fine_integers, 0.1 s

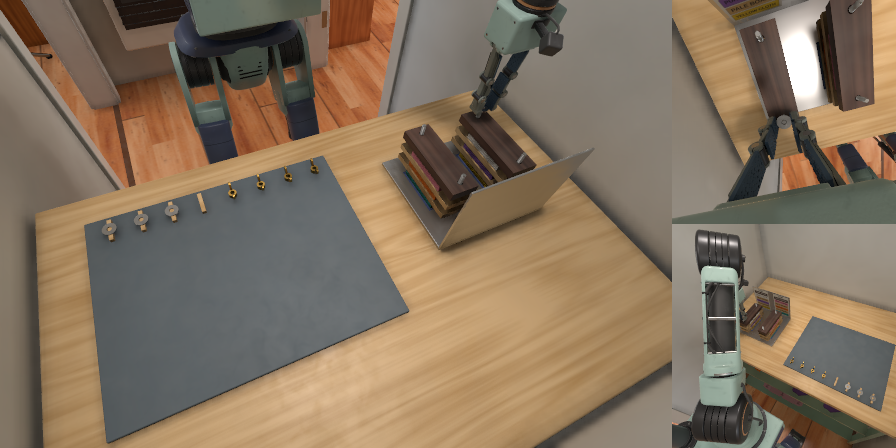R 456 364 142, 0 0 -100, -1 -100 0, 24. Base. Camera 862 -169 605, -47 26 -84, 41 91 5
45646,36421,14175,31402,-87,41,2367,0,0,0

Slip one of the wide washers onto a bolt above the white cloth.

45557,36456,13753,31401,-82,40,1404,-6,-16,-1
